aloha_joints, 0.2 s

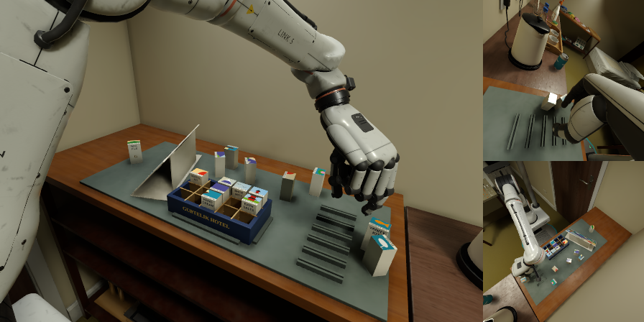R joints 15 24 85 -65 95 80, 591 -282 128, 1 0 -100, -40 -91 -1, 28, tips 21 32 177, 21 101 179, 9 62 105, -14 57 94, -31 55 84. Torso joints 412. Base. Camera 80 -277 436, 79 40 -46, 47 -88 5
[0.264, 0.424, 1.483, -1.142, 1.652, 1.403, 0.20, 0.021, 0.032, 0.177, 0.021, 0.101, 0.179, 0.009, 0.062, 0.105, -0.014, 0.057, 0.094, -0.031, 0.055, 0.084, 0.412, 0.000, 0.000, 0.000]

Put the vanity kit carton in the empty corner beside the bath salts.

[0.341, 0.421, 1.510, -1.105, 1.439, 1.314, 0.20, 0.021, 0.032, 0.177, 0.021, 0.101, 0.178, 0.008, 0.062, 0.106, -0.014, 0.058, 0.094, -0.030, 0.056, 0.084, 0.412, 0.000, 0.000, 0.000]
